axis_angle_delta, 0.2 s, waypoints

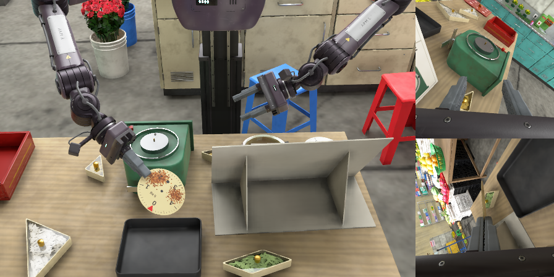R 667 -163 208, 49 70 -52, -33 -41 -85, 0. L 388 68 201, 16 -91 -38, -84 -33 43, 54. Base. Camera 1430 39 921, -78 -5 -62, -4 100 -3

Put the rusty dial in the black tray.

right position: 4.1 1.8 -1.3; rotation: -0.63 0.36 -0.68 6.6; gripper: 0.0
left position: -1.0 2.8 -0.5; rotation: -0.37 0.50 0.78 9.0
base: 0.0 0.0 0.0
